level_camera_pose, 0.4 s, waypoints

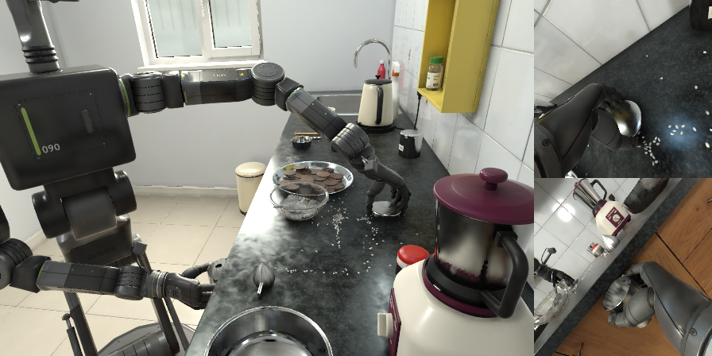R -138 557 655, 84 9 54, 54 0 -84, 68, tips 15 6 124, 21 88 125, 4 89 125, -12 89 121, -28 89 109. L 291 483 797, -1 100 2, -100 0 -8, 72, tips 14 -2 124, 22 -89 125, 4 -89 125, -13 -82 121, -28 -84 109. Camera 1410, -3 42 91, 100 6 0
R465639414584509554554500416068t500500500i500500500m500500500r500500500l500500500 L573621449499600502400500492072t500500500i500500500m500500500r500500500l500500500

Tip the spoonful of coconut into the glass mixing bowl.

R465639414584509554554500416054t501522498i500489500m500494500r500496500 L572619452500600503400500492057t502469498i499518499m500509499r500503499
